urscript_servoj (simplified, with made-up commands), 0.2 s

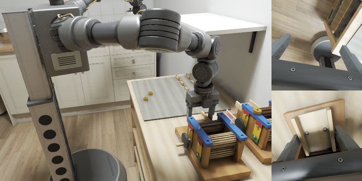R joints 105 58 -126 91 -67 8 -139, 499 -497 94, 0 0 -100, 99 -15 0, 78. L joints 118 34 -125 97 -70 21 149, 552 310 220, 0 0 -100, 0 -100 0, 110. Torso joints 741. Base. Camera 68 -1049 575, 27 85 -46, 95 -32 -5
right: servoj([1.8272, 1.0093, -2.1916, 1.5839, -1.1657, 0.1354, -2.4290])
right: rq_move(75)
left: servoj([2.0642, 0.5994, -2.1786, 1.6869, -1.2133, 0.3640, 2.5997])
left: rq_move(0)
set_torso([0.741])
set_base([0.000, 0.000, 0.0000])

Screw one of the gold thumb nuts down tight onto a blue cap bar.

right: servoj([1.8484, 1.0145, -2.1877, 1.5990, -1.1864, 0.1395, -2.4227])
left: servoj([2.0644, 0.6004, -2.1786, 1.6880, -1.2131, 0.3635, 2.5998])
set_base([0.000, 0.000, 0.0005])
